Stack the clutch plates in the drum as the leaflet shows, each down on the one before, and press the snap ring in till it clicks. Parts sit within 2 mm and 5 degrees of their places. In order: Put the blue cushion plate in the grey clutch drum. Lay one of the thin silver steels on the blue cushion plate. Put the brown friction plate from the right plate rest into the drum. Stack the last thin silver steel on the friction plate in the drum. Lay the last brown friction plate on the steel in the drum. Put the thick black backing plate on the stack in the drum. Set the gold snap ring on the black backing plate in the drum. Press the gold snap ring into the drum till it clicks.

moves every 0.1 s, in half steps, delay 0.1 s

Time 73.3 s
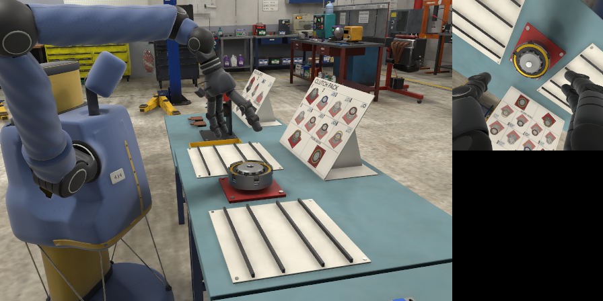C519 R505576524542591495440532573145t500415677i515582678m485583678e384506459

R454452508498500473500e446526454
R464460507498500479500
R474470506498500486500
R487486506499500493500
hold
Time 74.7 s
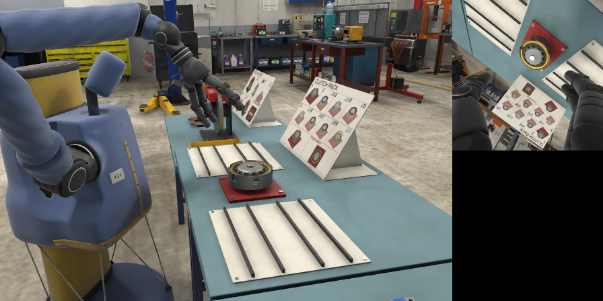C519 R497568525557582493447543573144t500416677i515582678m485583678e373509453

done
